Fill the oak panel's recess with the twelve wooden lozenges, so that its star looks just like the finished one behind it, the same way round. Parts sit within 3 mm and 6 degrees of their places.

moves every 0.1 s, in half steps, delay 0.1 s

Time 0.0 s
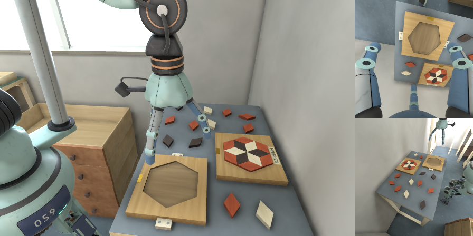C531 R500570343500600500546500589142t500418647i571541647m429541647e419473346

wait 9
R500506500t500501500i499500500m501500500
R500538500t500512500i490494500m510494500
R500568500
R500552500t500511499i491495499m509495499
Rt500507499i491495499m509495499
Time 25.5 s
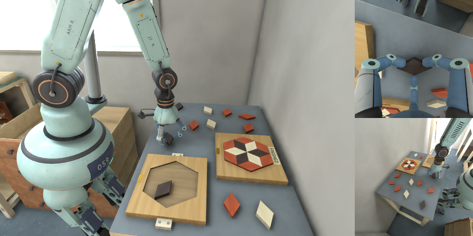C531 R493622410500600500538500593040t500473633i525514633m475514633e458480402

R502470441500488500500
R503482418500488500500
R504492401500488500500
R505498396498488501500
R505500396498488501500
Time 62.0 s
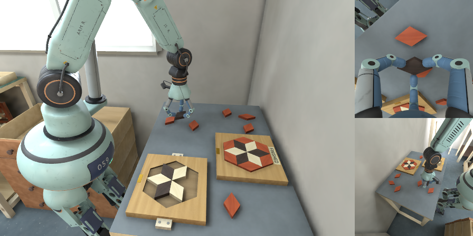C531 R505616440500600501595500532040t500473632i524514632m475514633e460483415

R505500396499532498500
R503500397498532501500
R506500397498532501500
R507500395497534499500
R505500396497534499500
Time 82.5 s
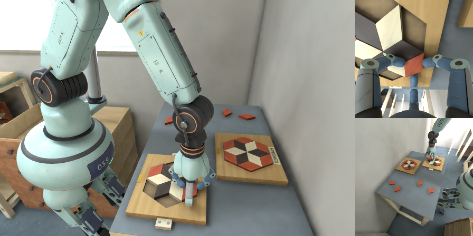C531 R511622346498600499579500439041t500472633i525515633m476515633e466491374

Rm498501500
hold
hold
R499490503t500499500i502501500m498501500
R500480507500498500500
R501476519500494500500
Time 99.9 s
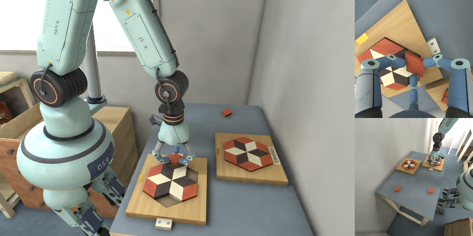C531 R500617374500600500593500537039t500473632i525515633m476513632e456480388

R500508500500498500500
R499516498502498499500
R499516498
R499514498502500499500
R498510497
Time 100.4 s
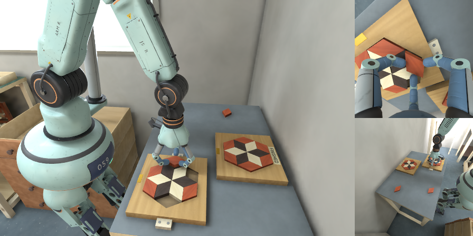C531 R500619374501600501593499538039t500473632i525515633m476513632e458481387

R498506497
R501502497
R501502497
R499506498
R500508500t500501500i497499499m502501500
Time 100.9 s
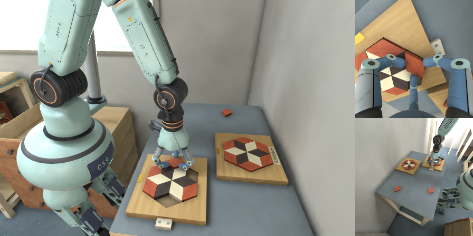C531 R500621373501600501593499538039t500473632i525515633m476513632e459482386

R500506500i499500500m501500500
Rt500499500i501500500m499500500
Rt500497500i502501500m498501500
hold
Rt500497500i501500500m498502500
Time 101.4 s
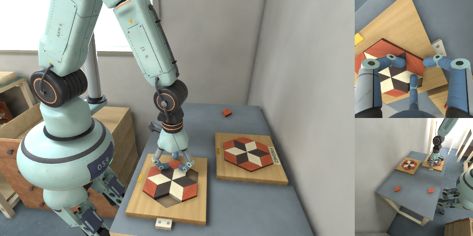C531 R500622373501600501593499538041t500472632i526515633m476513633e460483386

hold
Rm499501500
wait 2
R499490503t500499500i501501500m498501500
R500480507
R497476521t500499500
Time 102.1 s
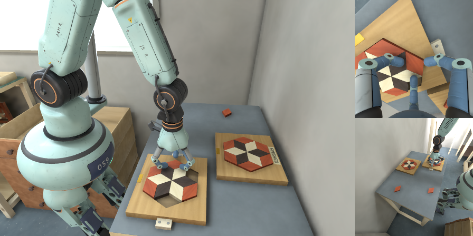C531 R500621373501600501593499538046t500469632i527515633m473515633e459482386

R497480538500498500500
R496488563
R494496581
R492500597
R491500605501498502500
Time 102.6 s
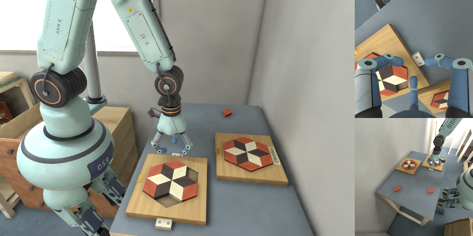C531 R499617389501600501592499538048t500468632i528516633m472516633e455479393

R491500609
R492500611500498500500
R492500611
R492500611
R492502611501500502500
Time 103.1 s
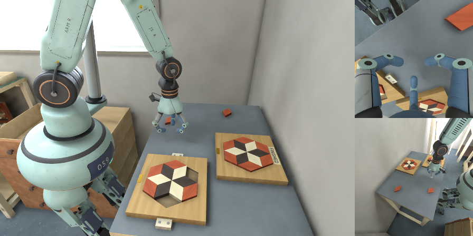C531 R496617419501600500592499540048t500468632i528516633m472516633e455478404

R491502609501498502500
R492500599
R493500584
R496504565
R498506544
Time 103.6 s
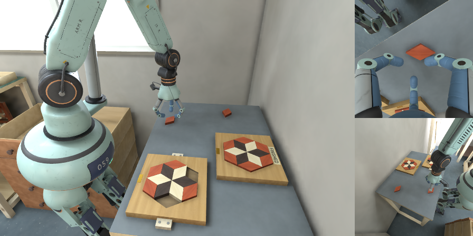C531 R494617446501600499591500541048t500468632i528516633m472516633e457481417

R498504523501498502500
hold
hold
hold
R500514500
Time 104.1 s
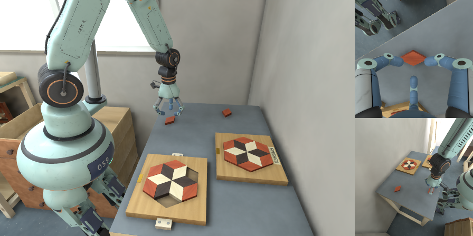C531 R494618450500600500591500541048t500468632i528516633m472516633e458482420

R497528499
R497534499
R499532498
R499524498
R499516498
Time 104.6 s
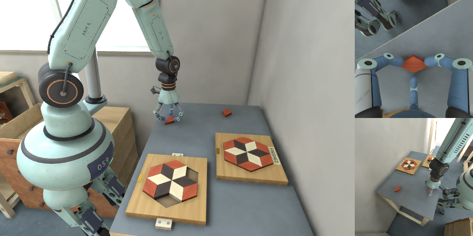C531 R493625450499600500591501541048t500468632i528516633m472516633e462485423

hold
hold
Rt500504500i496498499m505498500
hold
Ri496498500m504498500
Rt500506500i496498500m504497500
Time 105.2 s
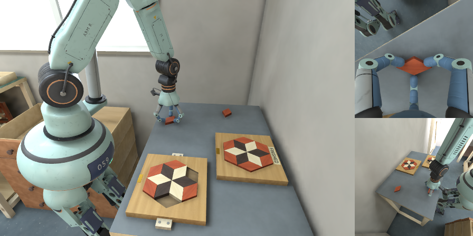C531 R493627450500600500591500541043t500471633i526515633m475515633e463486424

Rt500502500i499499500m501499500
Rt500503499i497498498m503498498
hold
Ri497499498
hold
hold
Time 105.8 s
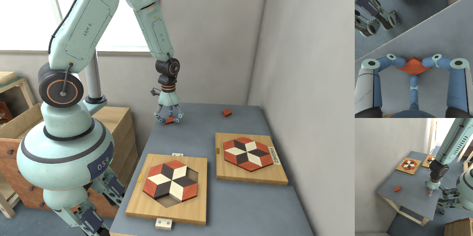C531 R493627450500600500591500541040t500473633i524513632m475515633e463486424

R500490500
R500478500
R502468492502490499500
R506462479502478499500i497501499
R510462462500472500500
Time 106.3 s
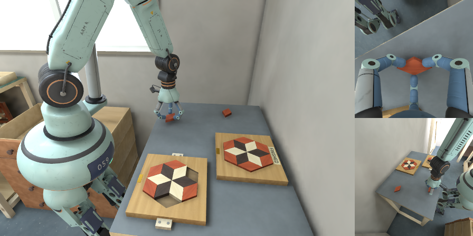C531 R494621449500600501589500546040t500473633i524513632m475515633e460484421

R513470443498472501500
R518482423498474501500
R523494408500474500500
R524498402500474500500
R523500401500472500500
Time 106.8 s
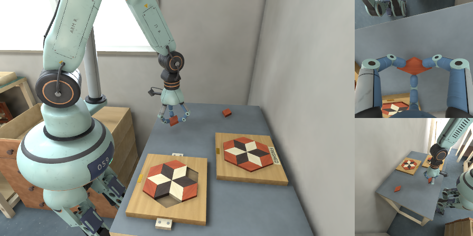C531 R498616429500600501574500567040t500473633i524514632m475515633e456479411

R523500401500472500500
R523500401497474499500
R524500402497474499500
R525500401497472499500
R525500401497472499500
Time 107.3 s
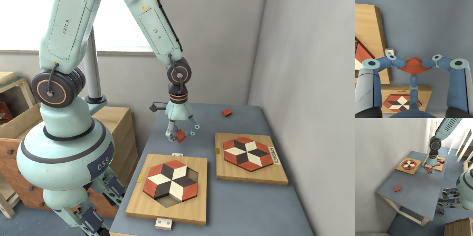C531 R505616402500600501554499584040t500473633i524514632m475515633e457480399

R524502400499472498500
R523502401500474500500
R524500402498474501500
R523502412497472499500
R519506425499474498500
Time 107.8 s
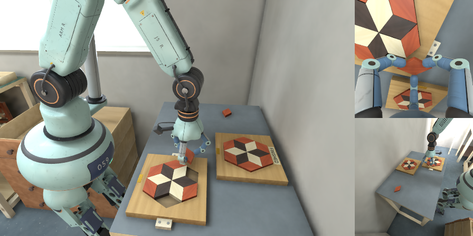C531 R511616375499600501531499595040t500473633i524514632m475515633e460483389

R514508442499478498500
R509508460497480499500
R506504479498488501500
hold
hold
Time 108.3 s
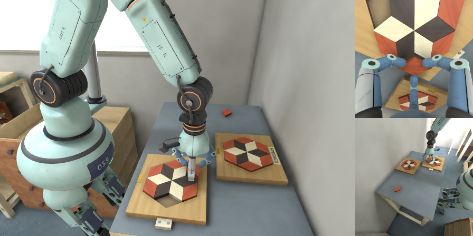C531 R514617363499600501514499599040t500473633i524514632m475515633e464486382

hold
R498506501501500497500
R498514501499500496500
R498516501501500497500
R498514501
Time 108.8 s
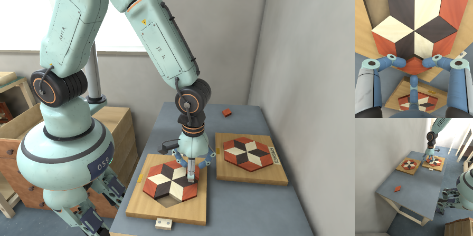C531 R514619363501600500514500599040t500473633i524514632m475515633e464487382

R497510499
R496506498
R496502498
R497502499
R499504498
